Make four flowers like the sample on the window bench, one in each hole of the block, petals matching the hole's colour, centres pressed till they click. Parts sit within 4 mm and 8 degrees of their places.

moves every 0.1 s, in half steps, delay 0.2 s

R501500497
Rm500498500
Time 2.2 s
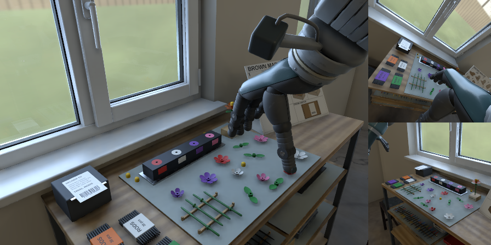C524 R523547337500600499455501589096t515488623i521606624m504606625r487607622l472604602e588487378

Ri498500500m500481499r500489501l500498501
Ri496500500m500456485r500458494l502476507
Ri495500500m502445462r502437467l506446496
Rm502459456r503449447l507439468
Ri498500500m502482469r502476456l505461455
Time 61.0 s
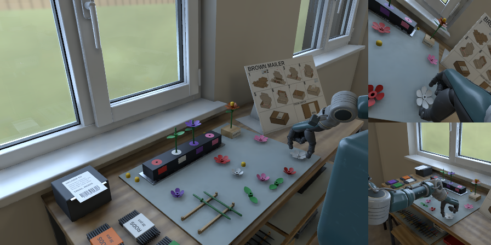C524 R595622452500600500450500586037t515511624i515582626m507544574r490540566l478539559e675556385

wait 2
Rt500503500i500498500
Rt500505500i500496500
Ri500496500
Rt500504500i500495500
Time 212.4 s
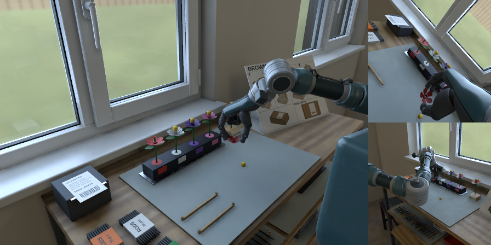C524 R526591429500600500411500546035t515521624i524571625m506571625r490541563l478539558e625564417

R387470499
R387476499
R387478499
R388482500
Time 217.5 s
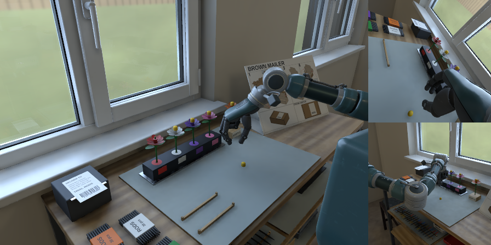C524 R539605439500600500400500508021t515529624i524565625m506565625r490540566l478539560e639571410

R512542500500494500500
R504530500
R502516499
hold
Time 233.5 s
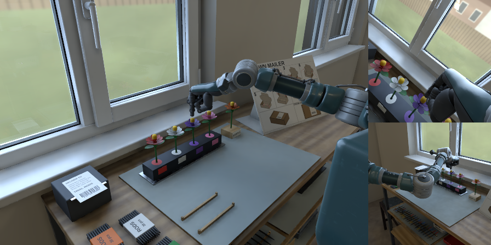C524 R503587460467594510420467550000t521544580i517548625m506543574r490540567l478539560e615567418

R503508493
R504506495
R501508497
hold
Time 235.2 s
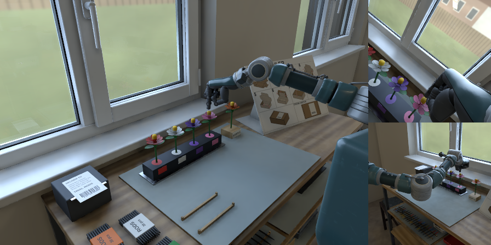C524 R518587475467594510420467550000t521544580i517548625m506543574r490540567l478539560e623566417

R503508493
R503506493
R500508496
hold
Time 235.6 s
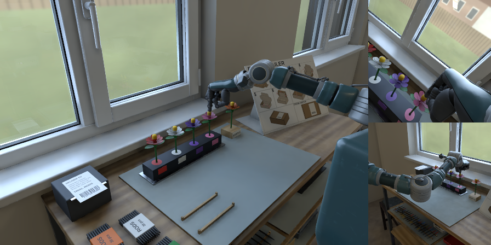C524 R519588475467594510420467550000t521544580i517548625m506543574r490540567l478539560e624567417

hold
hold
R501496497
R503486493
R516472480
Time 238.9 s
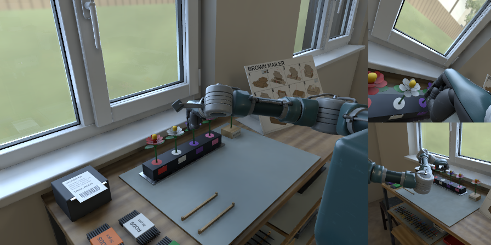C524 R499596448483594530477467591000t521544580i517548625m506543574r490540567l478539560e596572417

hold
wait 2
R498498497
R494498494
R490500492
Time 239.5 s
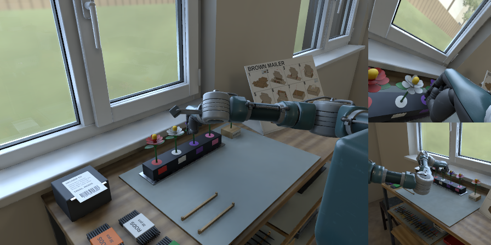C524 R499598448484594530479467592000t521544580i517548625m506543574r490540567l478539560e595573416

R488500493
R488500493502498499500
R488498493
R490498492499498498500
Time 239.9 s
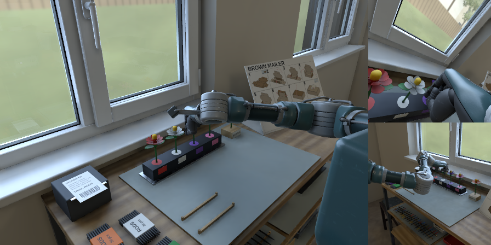C524 R497598447484594530479467592000t521544580i517548625m506543574r490540567l478539560e593573416

R491500494
R492500495
hold
R495498496
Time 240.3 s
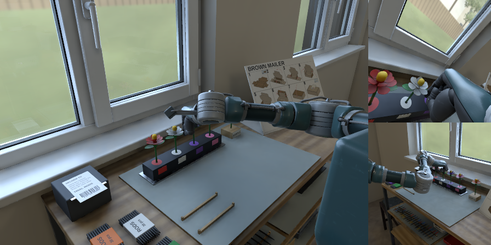C524 R495598446484594530477467592000t521544580i517548625m506543574r490540567l478539560e591573415

hold
hold
hold
hold
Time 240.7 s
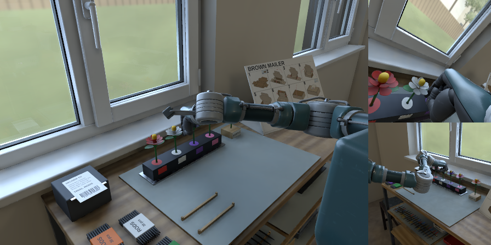C524 R494598446484594530478467592000t521544580i517548625m506543574r490540567l478539560e591573415

R501500497
R506498498
R514492500
R513476501500496500500
R506456501500490500500
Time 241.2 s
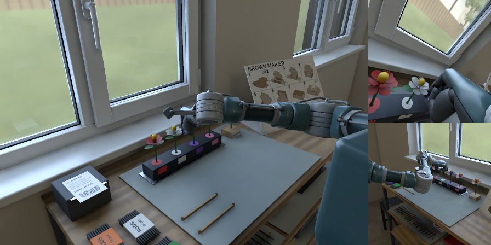C524 R495598446484594530477467592000t521544580i517548625m506543574r490540567l478539560e592573416

R483446496502482499500
R460446493502474499500e487466506
R444458491500470500500e478472502
R444468491500474500500e478480500
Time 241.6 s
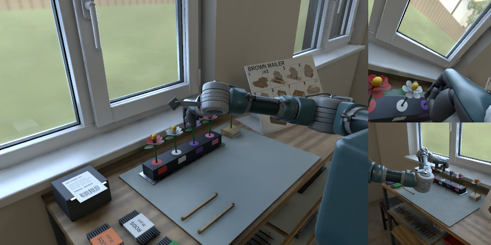C524 R494589447482594529469467589000t521544580i517548625m506543574r490540567l478539560e592568417

R457484492500482500500e479492497
R471496492501490502500e482494497
R484504494e492500498
Re494502499
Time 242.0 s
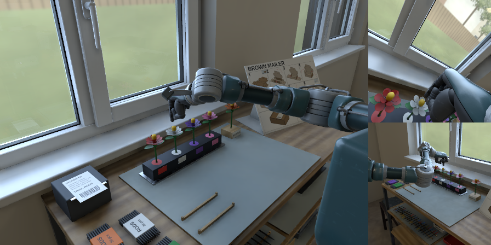C524 R484584445478594525455467583000t521544580i517548625m506543574r490540567l478539560e588565417

R499500498500500500500
hold
hold
R498508497
R498518497
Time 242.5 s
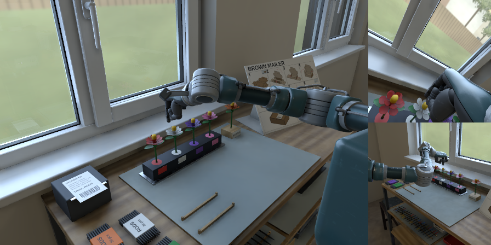C524 R483585445477594525454467583000t521544580i517548625m506543574r490540567l478539560e588565417

R498524497
R499522498
R502514499
R503506498
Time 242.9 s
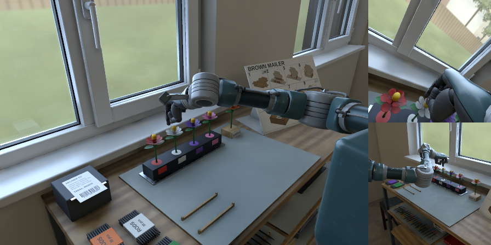C524 R483588445477594525454467583000t521544580i517548625m506543574r490540567l478539560e588567416

R505500497
R505498497
R505498497
R505500497
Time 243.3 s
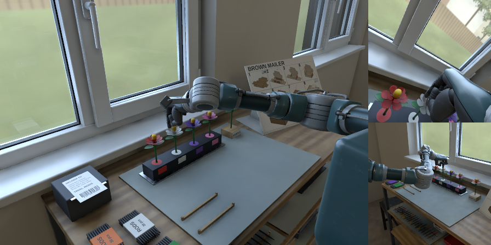C524 R483590445477594525454467583000t521544580i517548625m506543574r490540567l478539560e589568416

hold
R501498497
hold
hold
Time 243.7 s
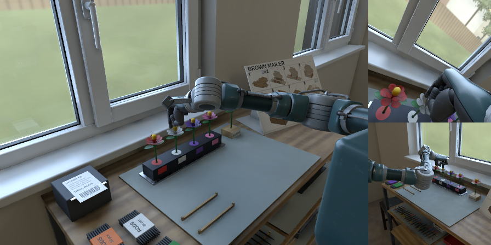C524 R484590445477594525454467583000t521544580i517548625m506543574r490540567l478539560e590568416

hold
R501500497
hold
R503500498
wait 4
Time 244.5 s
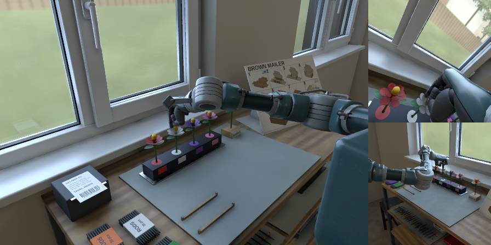C524 R485590445477594525454467583000t521544580i517548625m506543574r490540567l478539560e590568416

R501498497
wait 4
R501500497
hold
hold
R500498496
hold
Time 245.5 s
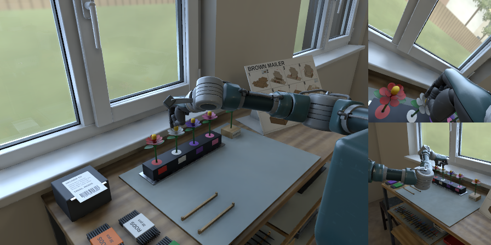C524 R485590445477594525454467583000t521544580i517548625m506543574r490540567l478539560e590568417

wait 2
R494484499
R494470502
R516458518
R547460536
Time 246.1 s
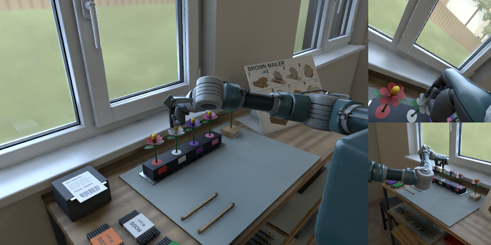C524 R485588445477594525454467583000t521544580i517548625m506543574r490540567l478539560e589567417

R567476549e562486512
R565500546e565496508
R545514533
R524518515
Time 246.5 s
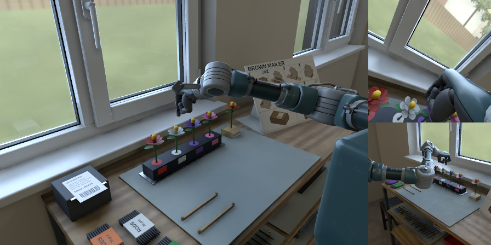C524 R495582453477594525455467583000t521544580i517548625m506543574r490540567l478539560e600564419

R507512503
hold
hold
R501498497
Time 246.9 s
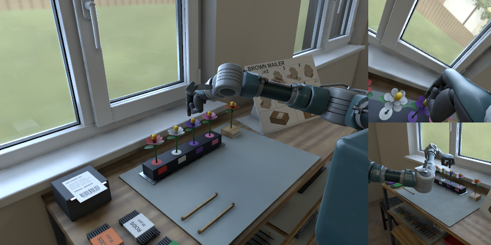C524 R499585457477594525454467583000t521544580i517548625m506543574r490540567l478539560e604566419

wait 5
R499508498
R497518499
R497524499
R497520499
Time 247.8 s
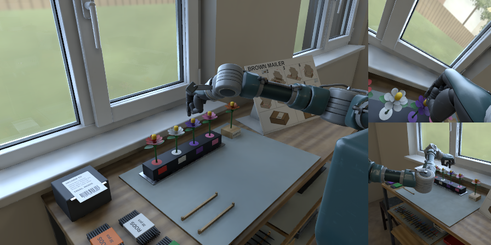C524 R499586457477594525455467583000t521544580i517548625m506543574r490540567l478539560e604566418

R502512499
R504504500
R504500500
R504498500
